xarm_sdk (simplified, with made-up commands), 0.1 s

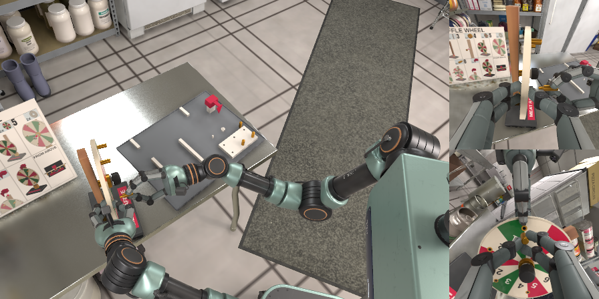R 708 -89 253, 82 57 1, 26 -39 88, 0, tips 0 -10 145, 12 10 147, -12 0 143. L 742 -30 269, 50 -73 -47, -82 -57 0, 7, tips 0 13 146, 12 -11 146, -12 -11 147. Base. Camera 438 333 1127, 6 -58 -81, -98 -20 8
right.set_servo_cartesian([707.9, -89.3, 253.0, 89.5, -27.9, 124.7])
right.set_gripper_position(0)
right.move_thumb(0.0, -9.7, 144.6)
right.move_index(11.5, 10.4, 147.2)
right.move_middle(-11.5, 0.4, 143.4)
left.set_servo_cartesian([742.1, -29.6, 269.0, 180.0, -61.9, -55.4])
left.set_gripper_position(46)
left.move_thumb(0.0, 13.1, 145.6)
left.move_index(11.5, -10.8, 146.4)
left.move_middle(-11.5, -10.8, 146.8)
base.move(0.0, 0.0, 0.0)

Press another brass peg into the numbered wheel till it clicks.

right.set_servo_cartesian([707.8, -89.4, 252.8, 89.5, -27.9, 124.6])
right.move_thumb(0.0, -1.5, 141.4)
right.move_index(11.5, -5.4, 139.3)
right.move_middle(-11.5, -1.1, 142.8)
left.set_servo_cartesian([742.0, -29.3, 269.1, 180.0, -61.9, -55.4])
left.set_gripper_position(0)
left.move_thumb(0.0, 0.3, 140.1)
left.move_index(11.5, -1.4, 142.6)
left.move_middle(-11.5, 0.1, 142.1)
